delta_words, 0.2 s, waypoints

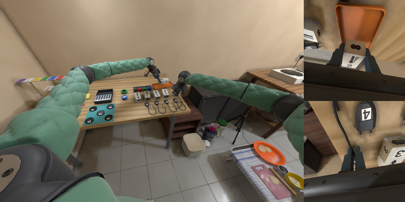R 214 526 723, -8 95 30, -97 -1 -24, 5. L 76 479 887, 48 87 8, -16 0 99, 44. Camera 547, 0 64 77, 100 0 0

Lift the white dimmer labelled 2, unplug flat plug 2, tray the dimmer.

R down 6 close 4 L down 18 away 1 ccw 8 close 10
